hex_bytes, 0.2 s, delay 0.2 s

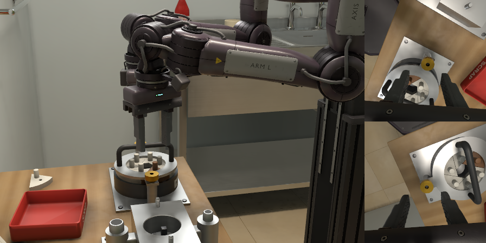R -99 347 1054, 0 100 0, -4 0 -100, 50. L -58 346 878, 0 100 0, -82 0 -58, 50. Base. Camera 490, 0 32 95, 100 0 0

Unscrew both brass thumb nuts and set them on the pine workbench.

7F580D93280280987299880880A93480C8097FFA00800800800
